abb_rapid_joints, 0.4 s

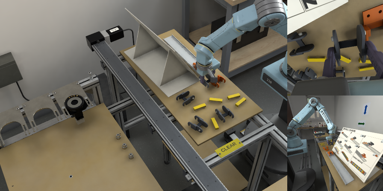R joints -6 42 -39 115 32 44 13, 483 -178 72, 1 0 -100, -100 -6 -1, 50. Torso joints 520. Base. Camera 1260 767 1272, -30 -62 -73, -86 50 -7
MoveAbsJ [-5.8,42.0,-39.2,115.5,32.5,43.9,12.8], vmax, fine, tool0;
g_MoveTo 50.3;
Set_torso [520.4];
Set_base [0.0,0.0,0.0];

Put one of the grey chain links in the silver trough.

MoveAbsJ [7.3,39.5,-38.8,115.9,31.9,44.4,3.9], vmax, fine, tool0;
g_MoveTo 40.8;
Set_base [0.1,0.2,0.0];
